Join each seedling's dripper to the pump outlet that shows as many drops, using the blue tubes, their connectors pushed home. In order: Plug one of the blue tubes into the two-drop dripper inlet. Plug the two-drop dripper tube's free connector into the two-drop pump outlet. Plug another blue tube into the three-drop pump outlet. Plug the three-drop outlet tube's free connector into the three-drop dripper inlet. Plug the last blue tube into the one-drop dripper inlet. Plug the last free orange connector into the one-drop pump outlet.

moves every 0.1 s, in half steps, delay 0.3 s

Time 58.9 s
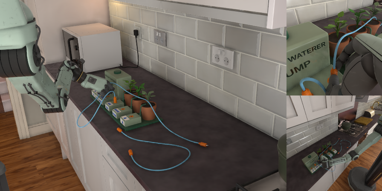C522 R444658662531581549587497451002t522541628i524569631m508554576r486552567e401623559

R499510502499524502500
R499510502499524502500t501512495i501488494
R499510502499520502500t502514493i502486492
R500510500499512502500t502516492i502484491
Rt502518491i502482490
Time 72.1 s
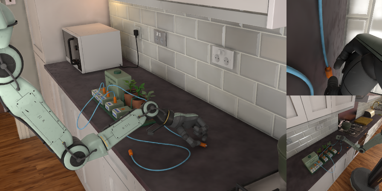C522 R553670538561558446569496573009t522536629i524576631m508553589r487549580e429648497

R501506498
hold
hold
R501502498t501500500i500498499
R501500498t501504500i501494499
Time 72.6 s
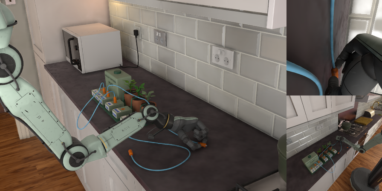C522 R553673538561558446568495573008t521537628i524576631m508553589r487549580e428648497

hold
R500500500i501495500
Rt501499500i499500500
Rt500501498i500497498m500500499r500500499
R500500500t501505497i501494497m500500496r500500496
R500492500t501502498i501496498
R497482500t501504499i501496499m500500496r500500496
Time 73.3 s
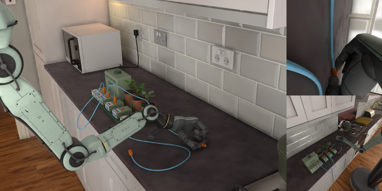C522 R553673537561558446568495573003t522539629i524571631m508553589r487549580e428648497

R486462509503502502500m500500496r500500497
R470448523509504504500m500500496r500500497
R450450535517510508500t500505498i500495498m500500496r500501497
R436464544522518511500t500506498i500494498m500500496r500501497
R439476544525522514500t501507497i501493497r500501497
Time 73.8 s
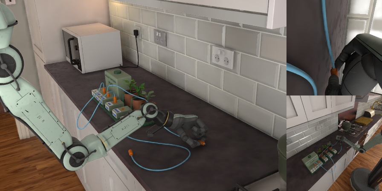C522 R552669538561559446569495572002t523540628i525569630m508553584r487549574e428648497

R444484540527522513500t501508497i501492497m500500497r500501497
R448488536527522511500t501510496i502491496m500501497r500501497
R448490536527524511500t501511495i502490495r500501498
R448490536528524509500r500501499
R445490536530522507500t502512495i502489494
